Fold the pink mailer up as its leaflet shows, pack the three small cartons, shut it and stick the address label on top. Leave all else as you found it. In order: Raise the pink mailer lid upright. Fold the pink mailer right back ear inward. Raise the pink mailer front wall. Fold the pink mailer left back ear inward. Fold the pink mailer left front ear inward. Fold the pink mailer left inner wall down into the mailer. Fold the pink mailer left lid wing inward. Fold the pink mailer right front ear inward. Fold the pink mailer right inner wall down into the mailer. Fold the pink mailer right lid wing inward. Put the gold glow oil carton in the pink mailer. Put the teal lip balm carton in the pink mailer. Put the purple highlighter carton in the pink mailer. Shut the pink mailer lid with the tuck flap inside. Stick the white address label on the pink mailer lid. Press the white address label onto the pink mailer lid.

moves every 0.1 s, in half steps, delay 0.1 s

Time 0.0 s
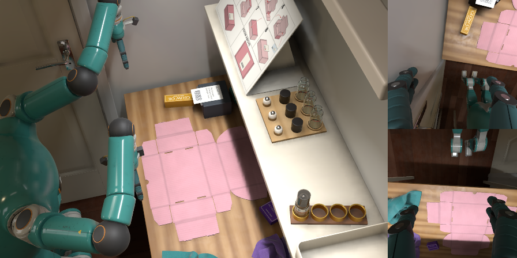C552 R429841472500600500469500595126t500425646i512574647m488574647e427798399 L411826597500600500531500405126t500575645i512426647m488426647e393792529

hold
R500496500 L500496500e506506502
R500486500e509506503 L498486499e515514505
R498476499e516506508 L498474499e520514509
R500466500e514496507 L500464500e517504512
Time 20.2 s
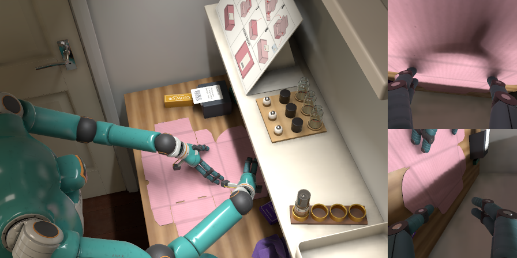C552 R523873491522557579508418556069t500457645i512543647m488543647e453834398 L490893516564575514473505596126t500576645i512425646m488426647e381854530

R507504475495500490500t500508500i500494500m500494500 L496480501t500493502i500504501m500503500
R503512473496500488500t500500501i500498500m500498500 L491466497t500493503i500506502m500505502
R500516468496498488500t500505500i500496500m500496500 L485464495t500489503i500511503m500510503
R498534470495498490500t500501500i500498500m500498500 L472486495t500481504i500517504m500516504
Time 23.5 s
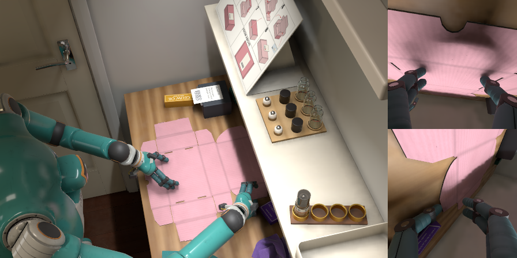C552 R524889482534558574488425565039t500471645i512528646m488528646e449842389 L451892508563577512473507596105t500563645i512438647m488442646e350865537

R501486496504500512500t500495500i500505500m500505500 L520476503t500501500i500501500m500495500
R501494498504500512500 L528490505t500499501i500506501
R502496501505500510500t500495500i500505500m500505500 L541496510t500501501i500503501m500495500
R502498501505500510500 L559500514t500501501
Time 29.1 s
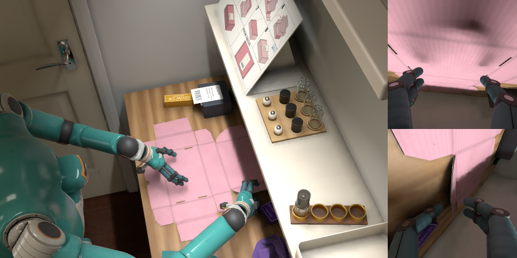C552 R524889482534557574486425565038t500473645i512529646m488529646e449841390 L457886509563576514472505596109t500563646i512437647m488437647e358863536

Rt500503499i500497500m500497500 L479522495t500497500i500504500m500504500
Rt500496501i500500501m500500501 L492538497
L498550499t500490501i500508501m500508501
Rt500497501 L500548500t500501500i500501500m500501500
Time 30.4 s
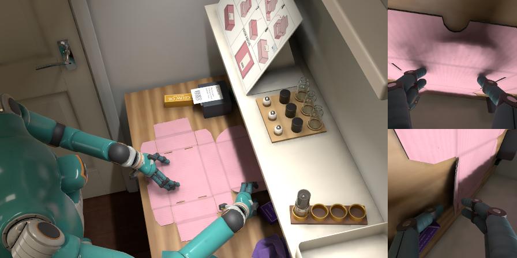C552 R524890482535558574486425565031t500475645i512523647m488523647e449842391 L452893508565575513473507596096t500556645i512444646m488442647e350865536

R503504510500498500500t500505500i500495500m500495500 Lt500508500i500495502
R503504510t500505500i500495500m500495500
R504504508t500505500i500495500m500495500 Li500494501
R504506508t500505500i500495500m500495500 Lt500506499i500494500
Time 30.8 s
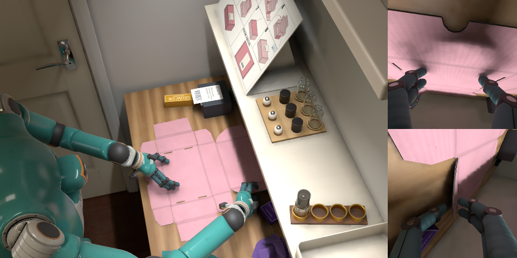C552 R524891484534558574485425565019t500482645i512518647m488518647e449841393 L451892508565575513473507596099t500559646i512444647m488442647e350865536

R503506510t500505500i500495500m500495500
R501506511t500505500i500495500m500495500 Li500493499
R501506511t500505500i500495500m500495500
R501504509t500505500i500495500m500495500 Lt500505499i500493499
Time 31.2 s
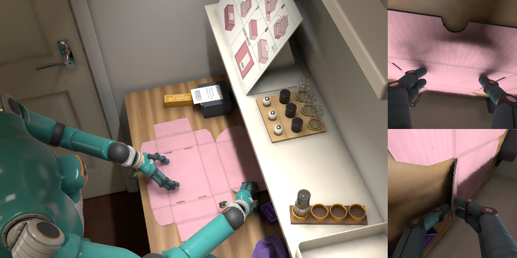C552 R524892486534558574485425565007t500488645i512512647m488512647e449841395 L451892508565575513473507596100t500560646i512444647m488442647e350865536

R502500511t500505500i500497500m500495500 Li500493500
R502496513500498500500t500503499i500497499m500498499 Li500492500
R499494515t500512494i500490496m500492496
R501496511t500520488i500483492m500485492
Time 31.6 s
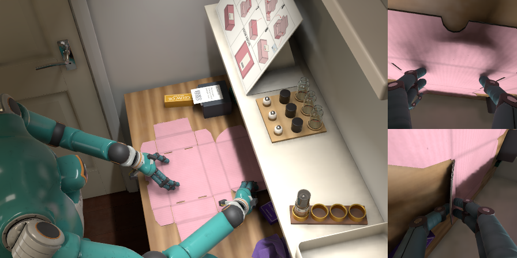C552 R523891487534558575485425565000t500491646i512509647m488507647e449841397 L451892508565575513473507596100t500560645i512443647m488442647e350865536

R500496506501500498500t500523486i500481491m500483491 Lt500504499i500492499
R493480502503500486500t500523486i500482491m500482491
R484456497505500472500 Li500491499
R474444495507500467500 Lt500504500
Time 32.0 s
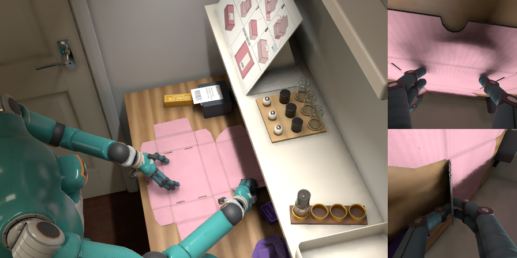C552 R523889489536555575482425564000t500493645i512507646m488507646e448842395 L451892508565575513473507596100t500560645i512443646m488442647e350865536

R468444495508500465500
R462448493510498465500
R456450491510498465500
R451454489510500465500 Lt500504500
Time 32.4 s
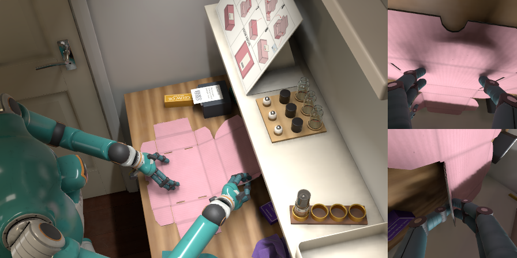C552 R517877487549540578462429560000t500492645i512505646m488507646e443848383 L451892508565575513473507596100t500559645i512442646m488442647e350865536

R447460488510500465500i500486492m500480490
R443468487508498465500
R445476487507498468500t500520489i500489494m500484492 Li500491500
R477494494503500491500t500508497i500496499m500494498
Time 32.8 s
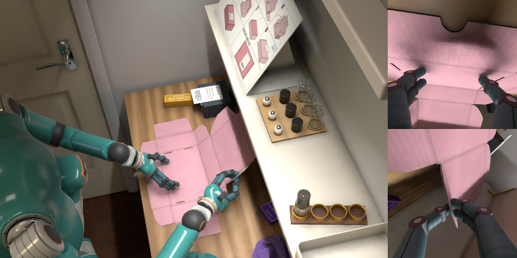C552 R506867485557520580444438555000t500491645i512504645m488508646e430859377 L451892508565575513472507596100t500559646i512442646m488442647e350865536

R516512503498500512500t500500499i500501500m500501500
R545528511492500529500t500498499i500503500m500501500
R559538514491500537500t500498499i500504500m500503500 Li500491499
R559542514491500539500t500497499i500505500m500504500
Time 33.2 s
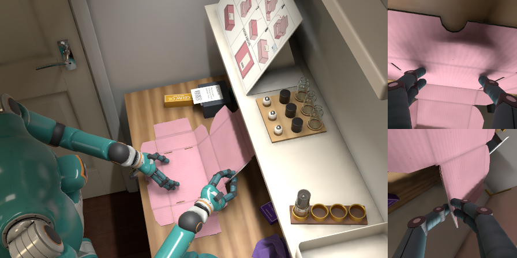C552 R507867485556522580446437555001t500489646i512505645m488509646e431858378 L451892508565575513473507596100t500559646i512442647m488442647e350865536

R553542512491500537500t500496500i500507501m500505500 Lt500504499
R539536509491500531500t500496500i500507501e545456528
R527526507494500523500t500497500e528472524
R513516506495500513500t500498500e516486516
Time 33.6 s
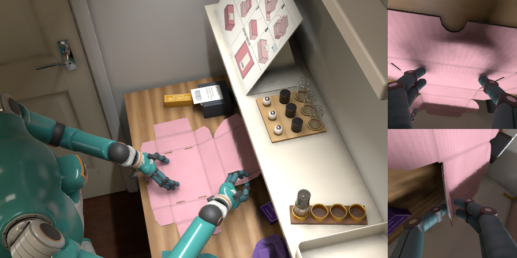C552 R517876488548540578463428559012t500484645i512512646m488514646e444846383 L451892508565575513473507596100t500559645i512442647m488442647e350865536

R508508503e506494506
hold
Rt500501500
hold
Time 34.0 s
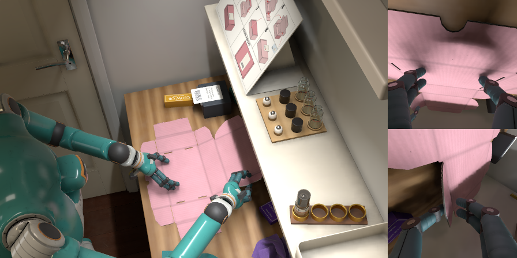C552 R518878489545544577467428561016t500482646i512515647m488515646e446844385 L451892508565575513473507596100t500559645i512442647m488442647e350865536

Rt500502500
R502504501t500502500 Li500491498
R502506501
R502506501t500502499
Rt500502499 Lt500504500
hold
Rt500502500
R502510505501500503500t500499500i500503500m500503500
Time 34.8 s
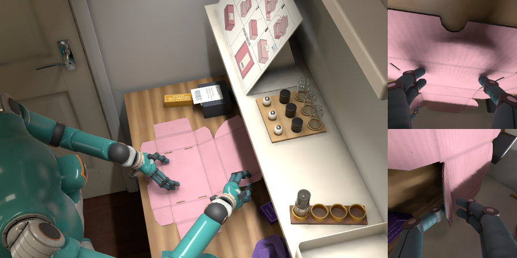C552 R518878488545544577467428561014t500483645i512515647m488515646e446844385 L451893508564575514472506596100t500559645i512441646m488442647e350865536

R511528517501502509500t500498500 Li500492500
R520542528502504513500t500495500i500505500m500505500
R515542535502506518500
R507536534502506518500t500495500i500505500m500505500
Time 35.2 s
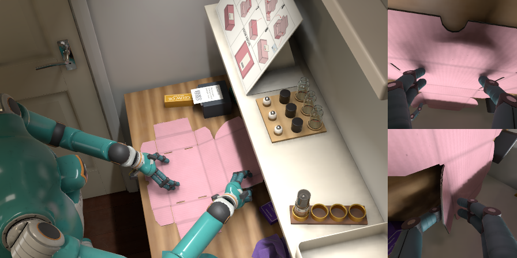C552 R520883492544546577472425560019t500481645i512518647m488518646e447843390 L451892508565575514472507596100t500559646i512442646m488442647e350865536

R501522534504506512500
R498512535504504508500t500495500i500505500m500505500
R495504532504504501500i500504500
R495494526506504496500t500495500i500506500m500506500
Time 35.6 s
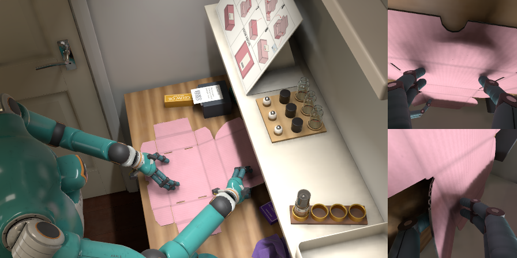C552 R520888499542548577481422559029t500476645i512523647m488523646e447843400 L451892508565575513472507596100t500559646i512442646m488442647e350865536

R496488518506504494500i500504500
R498478512506502494500t500495500i500505500m500505500
R501464509506502494500t500495500i500504500m500504500 Li500492500
R506452506508502494500t500493500i500505500m500505500
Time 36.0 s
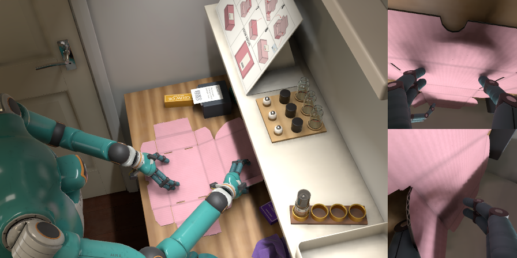C552 R519885503546543578480420556041t500470645i512528647m488528646e445845401 L451892508565575513472507596100t500559646i512442646m488442647e350865536

R509448505510500495500i500504500m500504500
R509450505510500495500t500493500i500506500m500506500
R505452504510498497500
R503452503511498499500t500494500i500506500m500506500
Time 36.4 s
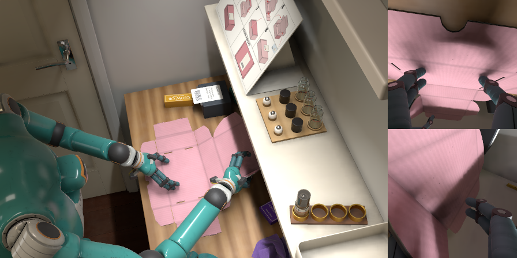C552 R520874504548535580477417551054t500462646i512533647m488533646e445845399 L451892508565575513472507596100t500559646i512442647m488442647e350865536

R500450500513496505500 Lt500504499
R496450499514496507500t500495499i500506500m500506500
R495450496514496509500i500504500m500504500
R491456495513496511500t500496500i500506500m500505500
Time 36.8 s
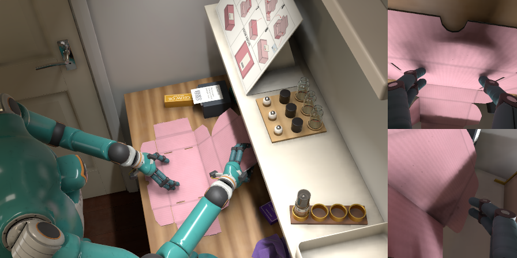C552 R519863503546529584477412542068t500454645i512539647m488539646e447843395 L451892508565575513473507596100t500559645i512442647m488442647e350865536

R492458493515496518500i500504500m500504500
R492460493517494525500t500497500i500505500m500506500 Li500492499
R493462491518494527500i500504500 Lt500503500
R493466491517496531500t500497500i500505500m500505500
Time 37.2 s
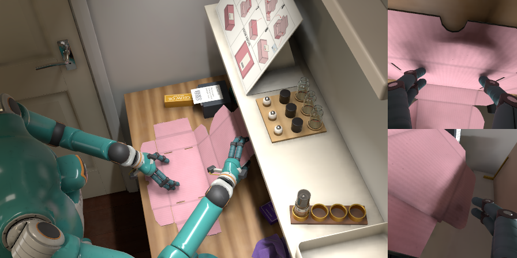C552 R517853502539524589488406531079t500449645i512545647m488545646e449841391 L451892508565575513473507596100t500559645i512442647m488442647e350865536

R495474490517496544500i500504500
R502476488520496553500t500497501i500505500m500505500 Li500492499
R505482487520498560500
R502490488516498563500t500499501i500504500m500504500
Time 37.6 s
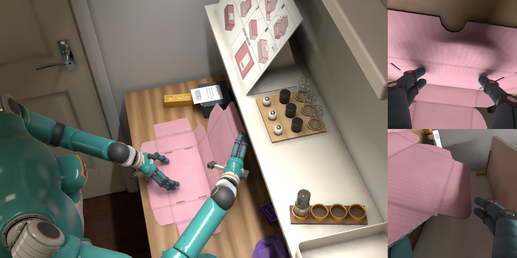C552 R515846499529522593516403518088t500444645i512550647m488550647e450840389 L451892508565575513472507596100t500559645i512442647m488442647e350865536

R499500489511496565500
R490510492508492558500t500499500i500503500m500503500
R468530493503486533500t500500499
R451550494499480508500t500498500i500503500m500503500
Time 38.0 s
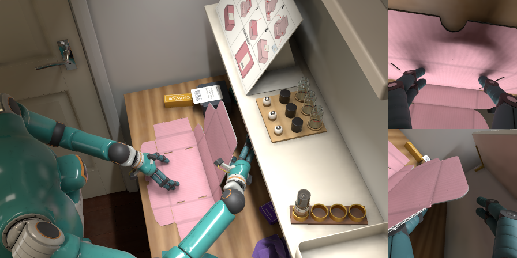C552 R514845497516524596557418511093t500443646i512554647m488554647e451838390 L451892508565575513472507596100t500559645i512441646m488442647e350865536

R444566496496478494500t500497500 Lt500504500
R452558498495482490500t500497500
R473536499496490492500
R492514499499496497500 Li500493499
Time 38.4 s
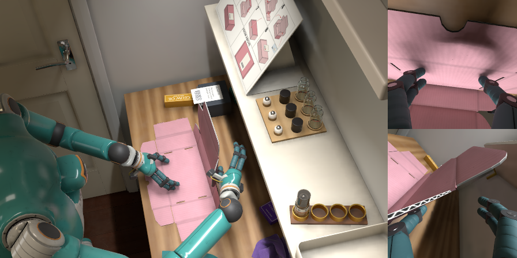C552 R503856496502526597554419520097t500442646i512556647m488556647e447843389 L451892508565575513472507596100t500559646i512442646m488442647e350865536

R502504501t500498499
hold
R495510502499498497500t500496499i500502500m500502500
R474536502496488488500
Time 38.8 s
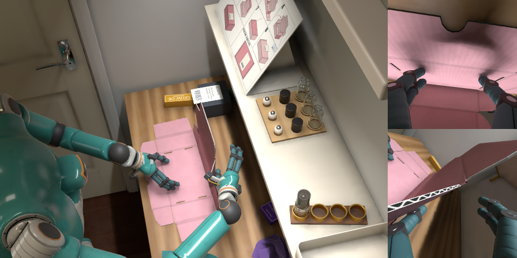C552 R502857495500526597553418522097t500442645i512556647m488556647e446844389 L451892508565575514472506596100t500559646i512442646m488442647e350865536

R454558503492482480500t500496500 Li500493500
R445562506488482475500e487516489
R442554508484484473500t500497500e489510482
R447544505487488476500e489510477
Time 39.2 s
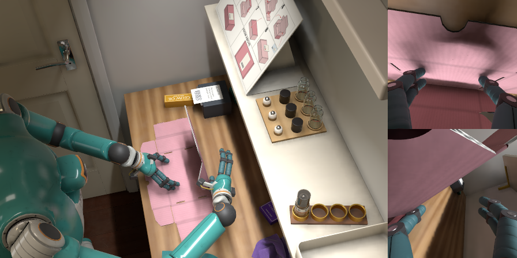C552 R493867496494532595538413531101t500440645i512558647m488558647e444847388 L451892508565575514472507596100t500559646i512442646m488442647e350865536

R454538499490492480500e485514476
R467524497494496485500
R492510499
R537494504501504509500 Li500493500
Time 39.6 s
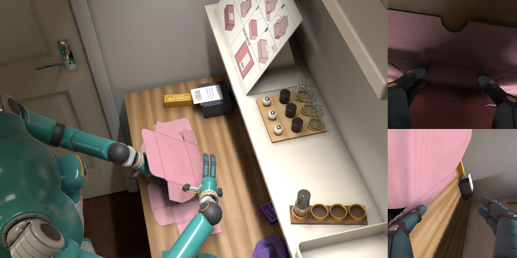C552 R483874496494539592522411540099t500441646i512558647m488558647e441849383 L451892508565575513472507596100t500559646i512442646m488442647e350865536

R569484509499506515500t500495499 Lt500503499
R568486513491500507500
R543500504483488494500
R521508482475476474500t500501500
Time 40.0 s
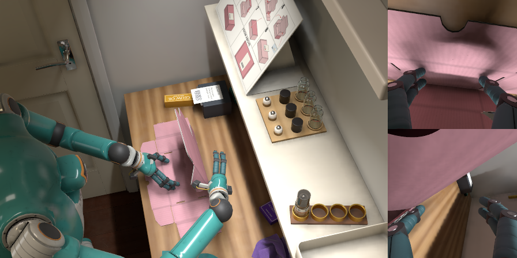C552 R493872498493541591527413542103t500438645i512558647m488558647e446844390 L451892508565575513472507596100t500559645i512442646m488442647e350865536

R507516462468470464500t500503501
R502522450466472465500
R504528446464476471500t500502500 Lt500503500
R507534443460484480500
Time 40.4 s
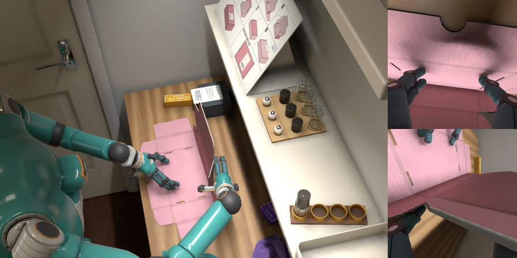C552 R495875491488561578498421562101t500440646i512558647m488558647e452836390 L451892508565575513473507596100t500559645i512442646m488442647e350865536

R503532448463496491500
R490528461473516510500
R479520482487526521500i500500499
R476512515500520517500e496510494
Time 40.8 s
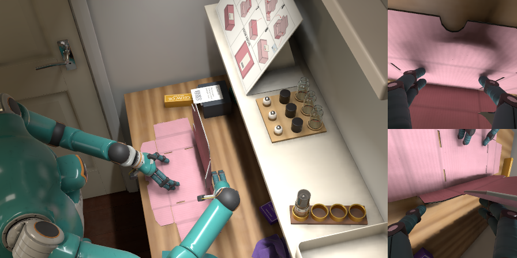C552 R495881480490579560492439579100t500441645i512558647m488558647e454832386 L451892508565575513473507596100t500559645i512442646m488442647e350865536

R489506538511504504500e496512511
R513500543522478486500e497510527
R534494541529468478500t500509502 Lt500502501
R547492542537494492500t500512503 L498532499t500500501
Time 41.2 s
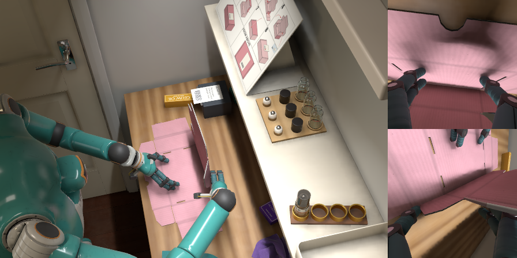C552 R493882483489576564496436577109t500431643i512558646m488558647e454833387 L451892508565575513472507596102t500561645i512442647m488442647e350866536

R548492546544522513500t500515504 Lt500499501
R539492545545536530500t500519504i500500501
R534498535538540538500t500515503
R531502528534540543500 Lt500499500i500494500
